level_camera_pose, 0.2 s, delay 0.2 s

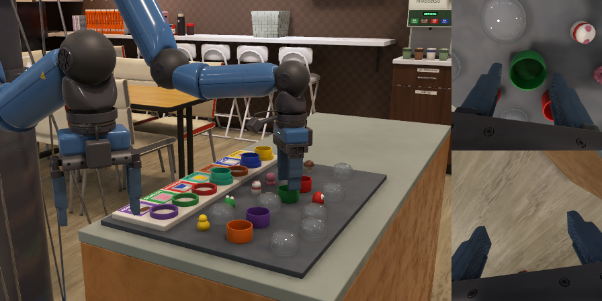R -189 287 701, 0 100 0, 93 0 38, 94. L 138 365 1065, 0 100 0, -20 0 98, 59. Base. Camera 1226, 0 27 96, 100 1 0
R453572425500600500593500538094 L534591516500600500480500598059 B500500500

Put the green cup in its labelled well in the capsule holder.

L535597516500600500480500598056
